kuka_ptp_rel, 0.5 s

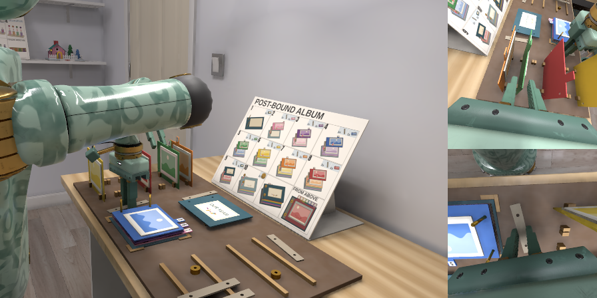R joints 108 -10 -106 90 -111 87 -119, 398 116 22, 0 0 -100, -19 98 0, 17. L joints 69 55 -42 77 -106 112 -110, 560 314 112, 0 -71 -71, -100 0 0, 22. Torso joints 219. Camera 111 -741 401, 53 81 -25, 84 -54 5

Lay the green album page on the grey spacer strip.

R: PTP_REL {A1 0.74, A2 0.29, A3 0.48, A4 0.54, A5 0.39, A6 0.45, A7 -0.08}
R: GRIP(0.2)
L: PTP_REL {A1 -0.11, A2 0.15, A3 0.11, A4 0.30, A5 0.10, A6 -0.03, A7 0.17}
L: GRIP(0.2)
